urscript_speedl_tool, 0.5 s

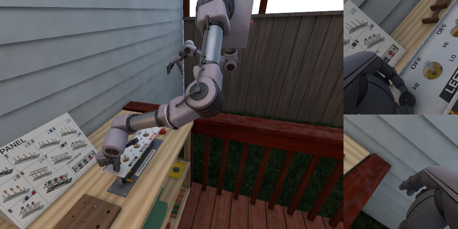R 10 400 1366, 0 100 0, -93 0 36, 96, tips 15 -12 123, 26 105 124, 5 106 125, -16 106 122, -40 102 103. L -267 557 550, 1 100 0, 72 -1 -69, 9, tips 17 -29 124, 22 -62 125, 5 -45 63, -12 -43 56, -28 -40 50. Base. Camera 686, -2 49 87, 100 4 0

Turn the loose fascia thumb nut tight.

speedl(in_tool([0.000, 0.000, 0.000, 0.00, 0.00, 0.00]), a=5) # right
rq_move(0) # right
set_thumb([0.000, 0.000, 0.000]) # right
set_index([0.000, 0.000, 0.000]) # right
set_middle([0.000, 0.000, 0.000]) # right
set_ring([0.000, 0.000, 0.000]) # right
set_little([0.000, 0.000, 0.000]) # right
speedl(in_tool([0.003, -0.004, -0.001, 0.00, -0.01, 0.74]), a=5) # left
rq_move(255) # left
set_thumb([0.000, 0.000, 0.000]) # left
set_index([0.000, 0.000, 0.000]) # left
set_middle([0.000, 0.000, 0.000]) # left
set_ring([0.000, 0.000, 0.000]) # left
set_little([0.000, 0.000, 0.000]) # left
set_base([0.000, 0.000, 0.000])
